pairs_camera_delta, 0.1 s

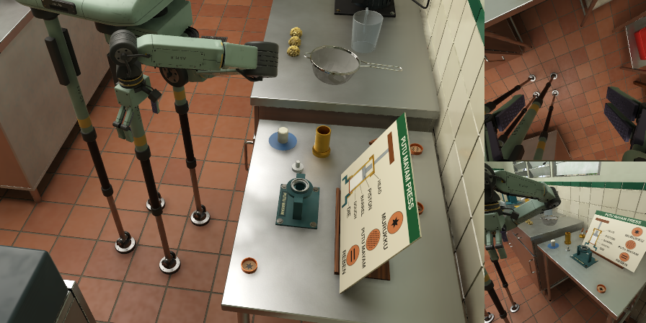R -280 -101 1367, 4 72 69, -50 61 -61, 120. Base. Camera 1131, -3 -71 -70

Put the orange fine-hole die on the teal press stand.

position x=+41 y=-6 z=+5 rotation rx=+0.3 ry=-5.8 rz=-5.5 grip=-40
